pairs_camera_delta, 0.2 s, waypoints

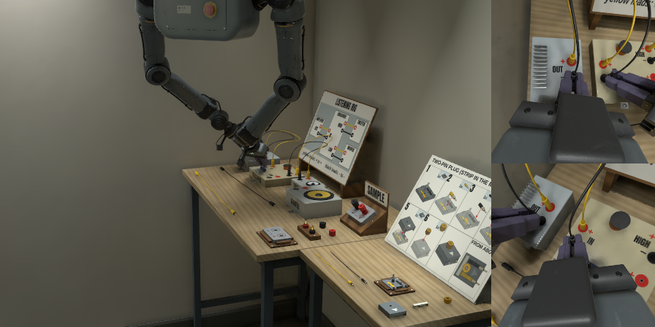R 74 -8 2572, 37 50 79, 86 15 -49, 10. L 40 -47 2651, 71 65 29, 15 26 -95, 11. Base. Camera 1580, 0 -96 -27

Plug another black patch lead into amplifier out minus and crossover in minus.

R: position x=+0 y=+10 z=-2 rotation rx=-1.1 ry=-0.1 rz=+0.1 grip=-10 | L: position x=-6 y=+11 z=+0 rotation rx=-0.3 ry=-0.5 rz=+1.5 grip=-11 | base forward=+0 left=+0 turn_left=+0.0
